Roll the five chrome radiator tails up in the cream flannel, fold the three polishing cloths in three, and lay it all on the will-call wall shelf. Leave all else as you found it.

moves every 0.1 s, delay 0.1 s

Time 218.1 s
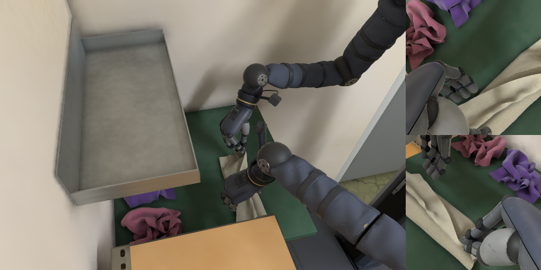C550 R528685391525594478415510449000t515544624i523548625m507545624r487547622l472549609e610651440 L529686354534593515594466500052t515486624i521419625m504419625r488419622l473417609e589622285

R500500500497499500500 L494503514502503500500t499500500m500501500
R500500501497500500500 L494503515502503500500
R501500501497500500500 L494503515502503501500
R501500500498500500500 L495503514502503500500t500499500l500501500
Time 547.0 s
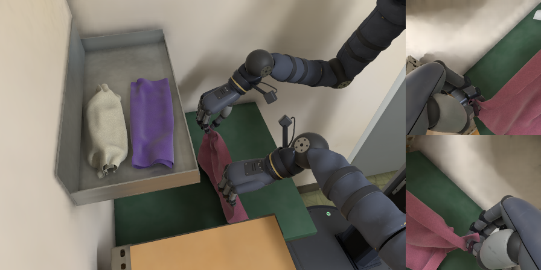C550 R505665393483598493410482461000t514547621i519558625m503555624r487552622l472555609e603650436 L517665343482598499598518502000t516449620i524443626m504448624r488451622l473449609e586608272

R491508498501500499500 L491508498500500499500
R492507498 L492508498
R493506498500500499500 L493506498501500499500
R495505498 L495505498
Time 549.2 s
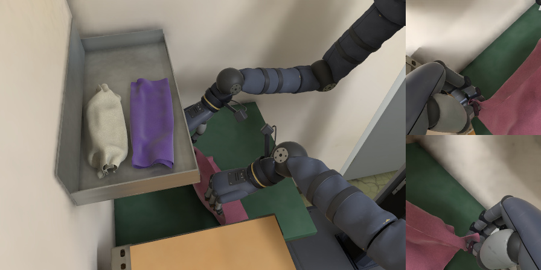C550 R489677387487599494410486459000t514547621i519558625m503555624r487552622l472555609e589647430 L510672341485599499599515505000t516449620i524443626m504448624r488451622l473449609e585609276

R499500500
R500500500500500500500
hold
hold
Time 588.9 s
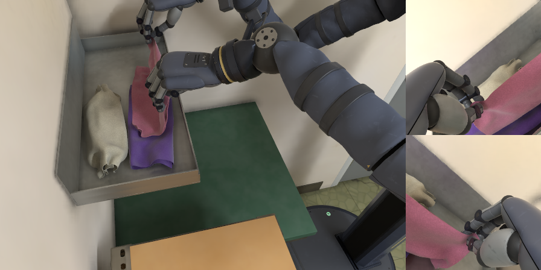C550 R471601410458591499411459480000t515551620i526556626m504557626r487551622l472553609e560626438 L483599357460591512591541493000t518454621i523442626m505444625r487449622l472447609e572572283

R505504501 L505505501
R504503501 L504504500
R502502500
hold
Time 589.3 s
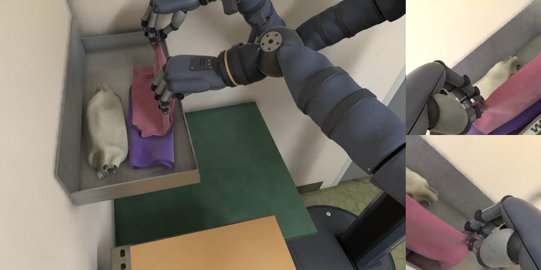C550 R473603410459591499411459480000t515551620i526556626m504557626r487551622l472553609e562628439 L485601357460591512591541493000t518454621i523442626m505444625r487449622l472447609e572574282

hold
R500500500
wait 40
L500500500
R499500500500500499500 L498500500500500499500
R496501499 L496501499
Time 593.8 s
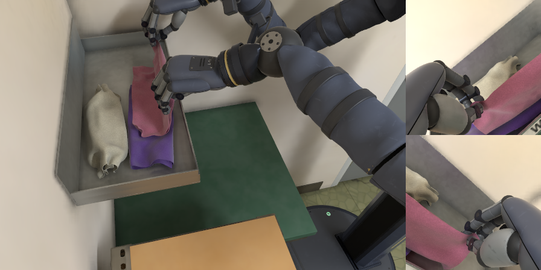C550 R473603410459591499411460479000t515551620i526556626m504557626r487551622l472553609e562628439 L485601357460591512591541493000t518454621i523442626m505444625r487449622l472447609e572574282

R494501498501500498500 L494501499500500498500
R493501498501499498500 L493501498
R491501498501499497500 L491500498500500498500
R489502497501500497500 L489502497500500497500
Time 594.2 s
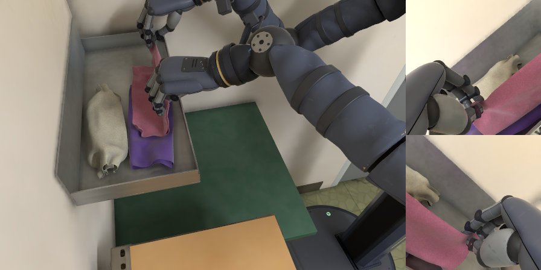C550 R470604409462592500410463478000t515551620i526556626m504557626r487551622l472553609e560627438 L482602356463592512592538493000t518454621i523442626m505444625r487449622l472447609e572573283

R488502497501500497500 L488502497499500496500
R488503497501500496500 L487502497499500496500
R489505497501500496500 L488503498500500497500
R490507498501500496500 L489505497500500497500e497496509
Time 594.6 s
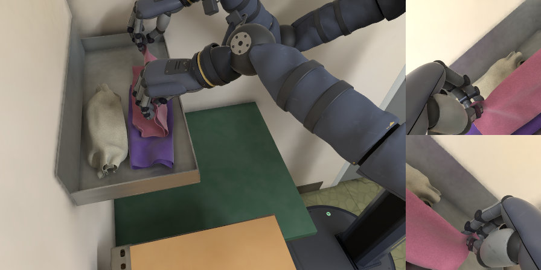C550 R465605408467594501408468478000t515551620i526556626m504557626r487551622l472553609e556623436 L477603355468594511594533492000t518454621i523442626m505444625r487449622l472447609e570573288

R491508498501500496500 L490507497500500497500
R491508497501500496500 L490507497499500497500
R491508497501500496500 L491508498499500496500
R491508498501500496500 L490508498500500496500
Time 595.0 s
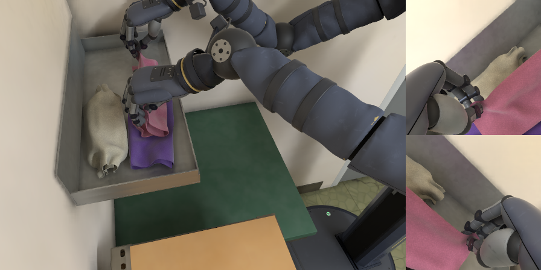C550 R461609407474596503406475477000t515551620i526556626m504557626r487551622l472553609e554620434 L473606354473596511596527492000t518454621i523442626m505444625r487449622l472447609e569572292

R493509499501500496500 L491509498500500497500
R494511499501500497500m500489495 L493510498500500497500
R495511498501500497500 L495510499500500497500
R496510498501500497500 L495510498500499497500
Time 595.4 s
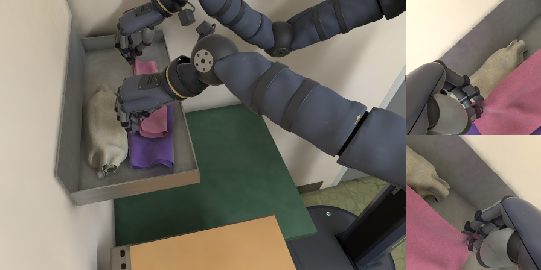C550 R458614407479598504405481477000t515551620i526556626m504557626r487551622l472553609e552618432 L469611353479597511597522492000t518454621i523442626m505444625r487449622l472447609e568573298

R497508499500500497500 L496509499499500498500
R497508500500501497500 L496508499499500498500
R498506499501500498500 L497506500500500498500
R499504499501500499500 L498504499
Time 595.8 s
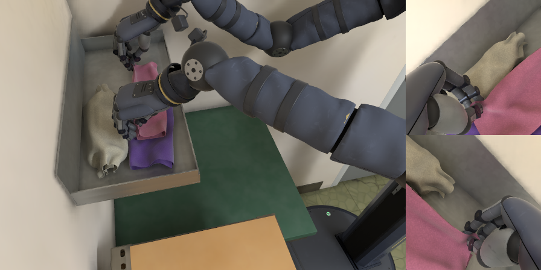C550 R457618406484599505404486477000t515551620i526556626m503557626r487551622l472553609e551617431 L467615353483598510598518492000t518454621i523442626m505444625r487449622l472447609e568575302

hold
hold
hold
R500500500
hold
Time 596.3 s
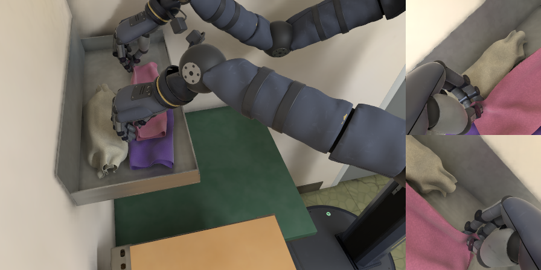C550 R456618406484599506404486477000t515551620i526556626m503557626r487551622l472553609e550617431 L467615353483598510598518492000t518454621i523442626m505444625r487449622l472447609e568575304

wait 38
Rt504520489m501490495 Lt502477488m500509496
R499499500t502508496i494489495m501494497r500503500l500503500 L500499500t500488495i497513495m500505498r500497500l500497500
R499499500500500499500t501492502i495497498m501499499r500507500l499506500 Lt498504501i498504498m499499499r500493500l500494500
Rt501484504i496501500m501502500r500508500l500507500 L500499500500500499500t498512503i498499499m499496500r500492500l500492500
Rt502479505i498505500m501504500r500508500l500507500 Lt498515503i499497499m500494500r500492500l500492500
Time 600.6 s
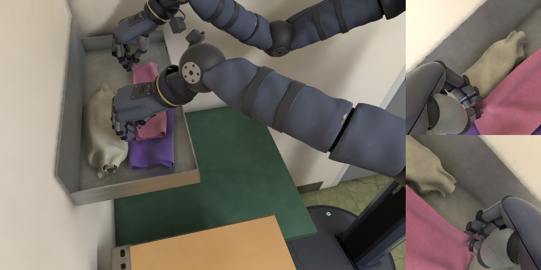C550 R456618406485599506404487477000t513550620i523557626m503558626r487554622l472555609e550616430 L467615353483598510598518492000t517454622i522441626m504444625r487446622l472444609e568575304

R499499500t503482504i498505500m501504500l501506500 L501499500t498513502
Rt500490501i499506500m500505500r500505500l501507500 Lt499508501i500495501m500495501r500495500l500495500
Rt500498500i500503500 L500499500m500496500r500496500l500496500
R500500499t499499500i500504500m500504500r500505500l500505500 L500499500t500503500i500496500m500496500r500495500l500495500
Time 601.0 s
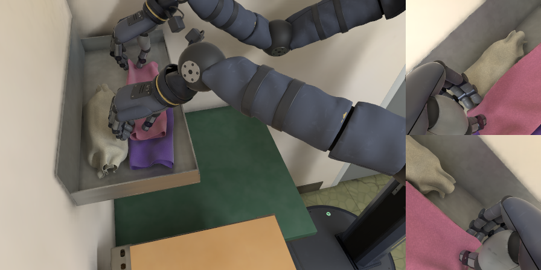C550 R456618406485599506404487477018t516529625i520562625m504562626r487562622l472564609e550616430 L467615353484598510598517492017t515470625i521438625m504438625r487438622l472436609e568575304

R499498499499500501500t500499500m500503500 L500498500
R498493500499500502500t500497500i500504500m500504500r500504500l500503500 L500494500500500502500t500503500i500496500m500497500r500497500l500497500
R498489500499500502500l500503500 L499490499500500503500t500503500m500497500r500497500l500497500
R498486499499500503500t500497500i500503500m500503500r500503500l500503500 L499488499501500503500t500503500i500497500m500497500r500497500l500497500
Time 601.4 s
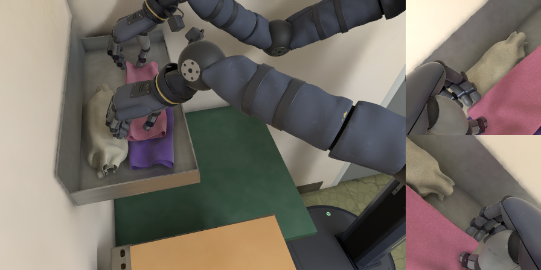C550 R455617406484599505404485477024t515527625i521566625m504566626r487567622l472569609e550616430 L467614353483598510598518492024t515473625i521434625m504434625r487433622l472431609e568575304

R498486499499500504500 L500487500501500503500
R501485500499500505500 L503486500500500504500
R505484501499500505500 L505486500500500505500
R506484502499500505500 L507486500500500505500e502493484
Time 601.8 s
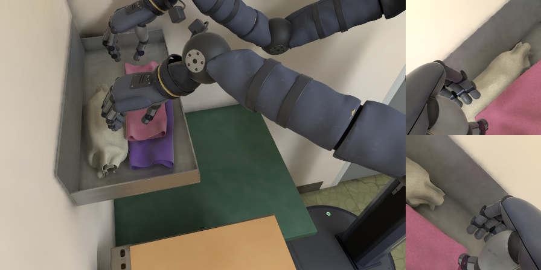C550 R454611406478598503405480477030t515525625i521569625m504569626r487570622l472571609e549615430 L467608353478597510597523492030t514475625i521431625m504431625r487430622l472428609e568573300

R506484502499500505500 L507485500501500505500e502492485
R506484501499500505500 L507485500501500505500
R506484501499500505500 L507486500500500505500
R506484501498500506500 L506486500500500505500
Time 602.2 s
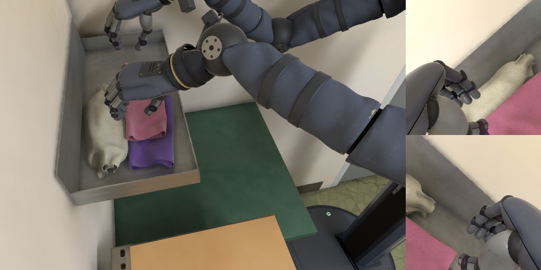C550 R457603406471596502407472478030t515525625i521569625m504569626r487570622l472572609e550615432 L469601353470595511595531492030t514476625i521431625m504431625r487430622l472428609e569570294

R505485501498500505500 L506486501501500504500
R503491501499500503500 L504491501501500503500
hold
R500500500
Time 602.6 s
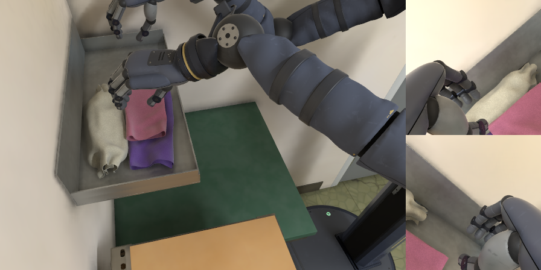C550 R458597407464593500409465478030t515525625i521569625m504569626r487570622l472572609e551616433 L471596353464592512592537493030t514476625i521431625m504431625r487430622l472428609e570569290

hold
R501500500
R505500500500500501500 L504500499
R509500500500500502500l500501500 L508500499500500501500i500499500
